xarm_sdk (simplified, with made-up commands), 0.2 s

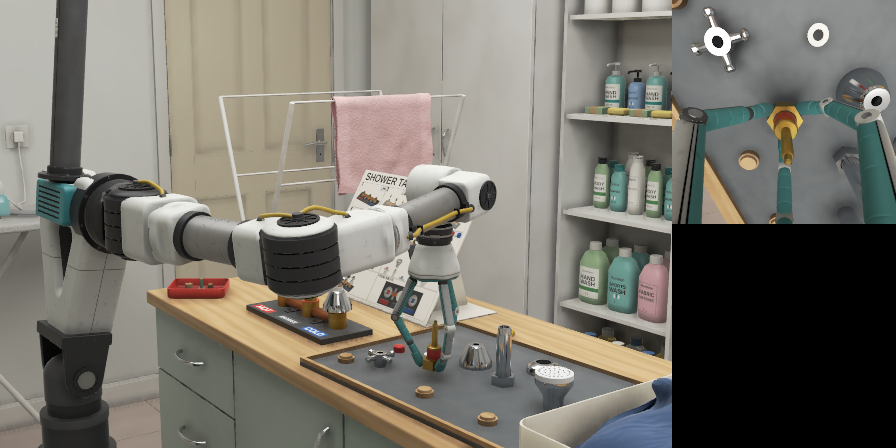R 449 -477 915, 0 0 -100, 69 -73 0, 29, tips 0 -20 198, 18 11 199, -18 11 199. Base. Camera -575 -1607 1430, 58 79 -18, 81 -59 -1
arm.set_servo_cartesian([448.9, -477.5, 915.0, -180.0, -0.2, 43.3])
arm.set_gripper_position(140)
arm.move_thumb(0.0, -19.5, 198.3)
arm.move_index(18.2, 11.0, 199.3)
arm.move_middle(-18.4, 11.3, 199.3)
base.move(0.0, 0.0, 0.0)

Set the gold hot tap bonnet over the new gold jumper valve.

arm.set_servo_cartesian([449.7, -463.7, 947.4, -179.9, -0.2, 44.8])
arm.set_gripper_position(68)
arm.move_thumb(0.0, 1.9, 190.8)
arm.move_index(-10.1, -5.9, 186.8)
arm.move_middle(11.3, -6.5, 186.2)
base.move(0.1, 0.0, 0.0)
